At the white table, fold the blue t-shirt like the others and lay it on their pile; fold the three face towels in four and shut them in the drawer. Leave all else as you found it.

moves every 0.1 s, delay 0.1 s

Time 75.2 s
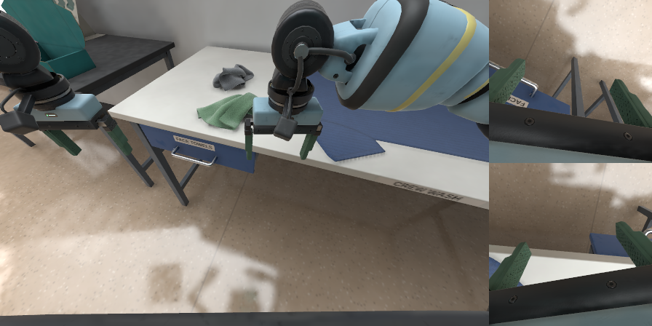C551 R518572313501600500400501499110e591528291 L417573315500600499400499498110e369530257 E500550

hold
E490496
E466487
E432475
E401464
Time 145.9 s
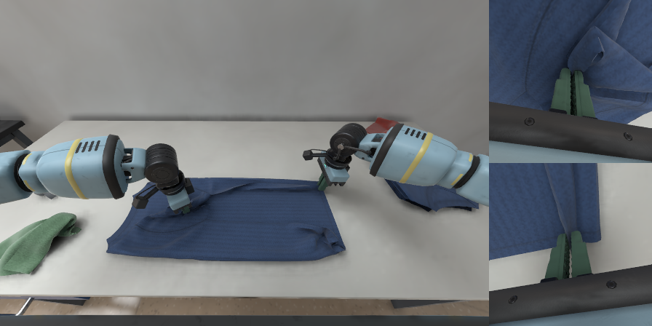C546 R570626339500600503500497600005e618557279 L452626315499600502449497586004e387550281 E500546

R500502498512500500500 L500501498510500506500
R500501499512500500500 L500501499510500506500
R500501499512500500500 L500500499510500506500
R500501498511500500500 L501500499510500506500
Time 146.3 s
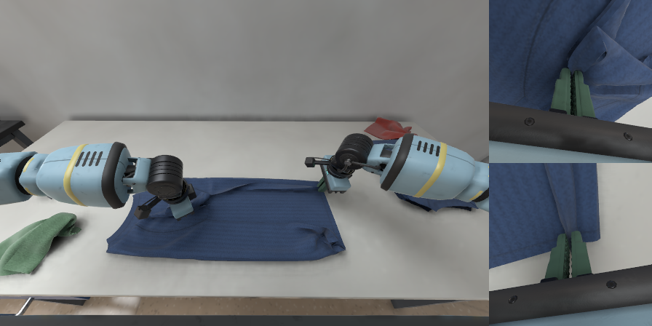C546 R570627339500598520499480598005e623557274 L452626315490598517451480585004e388549283 E500546

R501502498511500500500 L500500499511500506500
R501501499512500500500 L501501499511500506500
R500501498512500500500 L501501498510500506500
R500501498512500500500 L500500498510499506500
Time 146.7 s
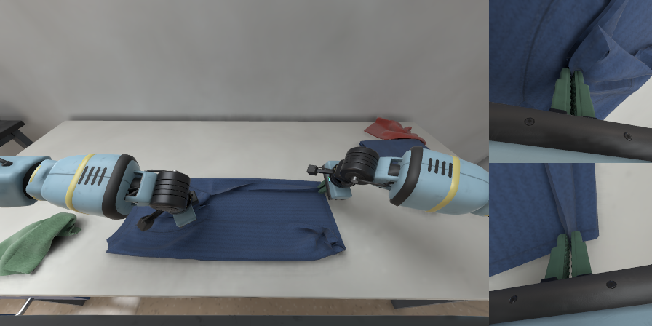C546 R570627338500593537499463593005e627559269 L453626315482593532453463580004e391550285 E500546

R500501498512500500500 L500500498510499506500e513501508
R500501498512500500500 L500500498510500506500
R500500499511500500500 L501499499509500506500
R500500499 L501499500506500503500
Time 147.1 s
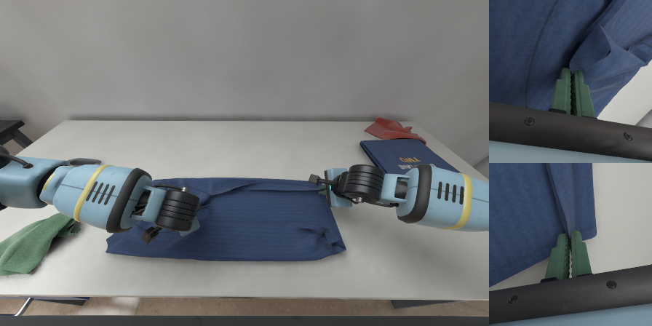C546 R570627337500585553499447585005e630561265 L453626314474585545457448574004e396551288 E500546

R500500499502500500500
R500500500 L499500500
hold
hold
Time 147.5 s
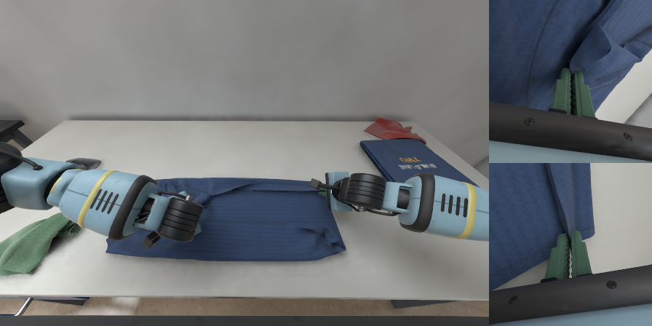C546 R570627336500582557499443582005e631562263 L453626313472582549458443571004e397551289 E500546

hold
hold
R500499500500500500517 L500499500500500501519
R500497500 L500498500
L500498500
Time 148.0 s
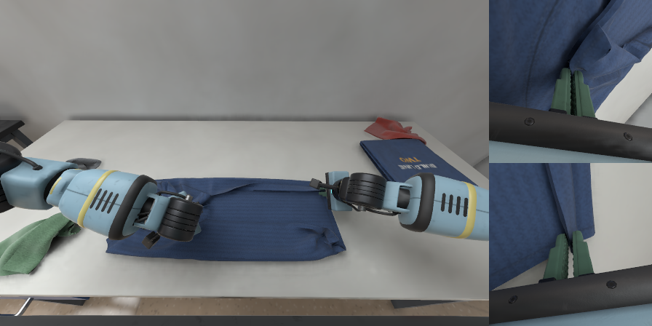C546 R570627337500582557499443582022e631561263 L453625313471582549459443571019e398551289 E500546

R500500499499500500500e500497501 L500499499499500499500
R500501496494500500500e498492505 L502500497495500496500
R500501493488500500500e497492507 L504501494490500494500
R500502491485500500500 L504501492487500493500
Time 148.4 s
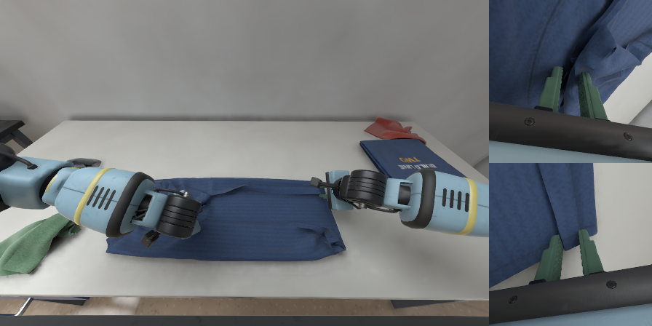C546 R570627336500585552499448585022e631560264 L453625313474585545457448574023e396551288 E500546

R499502490484500500500 L505501492486500492500
R500501490484500500500 L505501492486500492500
R500501490485500500500 L505502491487500492500
R500501489487500500500 L506501490490500494500
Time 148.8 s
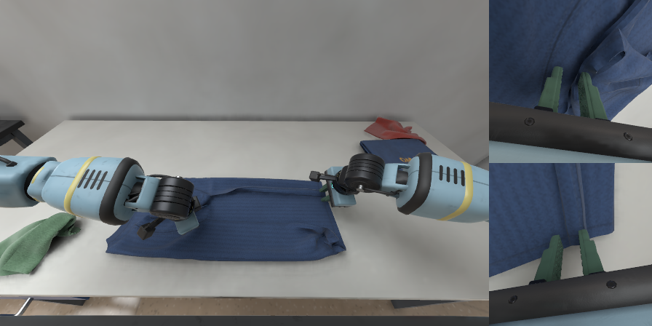C546 R570627331500595531499469595022e629558267 L456626309484595527452469582023e392550285 E500546

R499500487490500500500 L507501489492500495500
R500501486492500500500 L507501488493500496500
R500501486492500500500 L506501488493500496500
R500501487492500500500 L507501488493500496500e498499499
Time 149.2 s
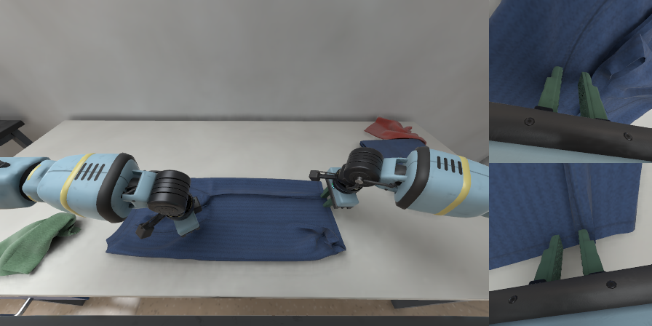C546 R570628325500599516500484599022e628557269 L459626303492599514450484585023e390551284 E500546

R501500488493499500503 L504500489493499496503
R507493489495495500500 L490493494495495497500
R514484492497491499500 L475485500498491498500
R518478494498489499500 L467480502499489499500
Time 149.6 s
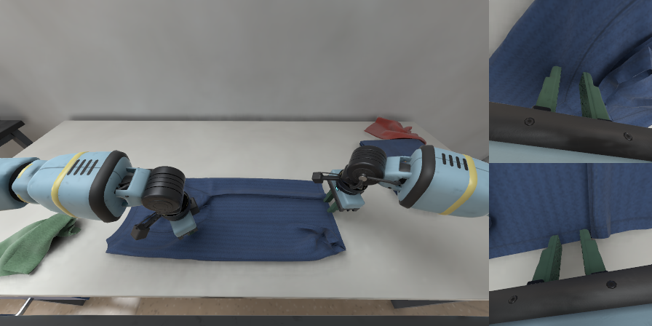C546 R572626321500600508495492600025e629556268 L456624301496600507445492583026e387550282 E500546

R518478494498488500503 L466480502498489499503
R518479494498488500500 L467479503498488498500
R518479494498488499500 L467480502498488498500e477487474
R518479494498488499500 L467480502499488499500e479489474
